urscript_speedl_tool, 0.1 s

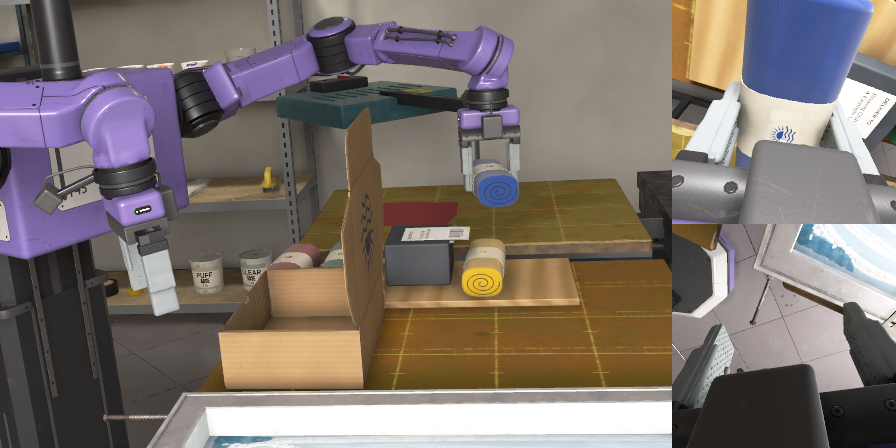R -240 330 989, 8 100 4, 44 0 -90, 94. L 231 345 1464, 0 100 -3, -100 0 0, 65. Base. Camera 527, -2 26 96, 100 8 0

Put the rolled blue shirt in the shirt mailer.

speedl(in_tool([0.000, 0.000, 0.000, 0.00, 0.00, 0.00]), a=5) # right
rq_move(0) # right
speedl(in_tool([-0.023, 0.196, -0.130, -0.02, 0.08, -0.44]), a=5) # left
rq_move(100) # left
set_base([0.000, 0.000, 0.00])
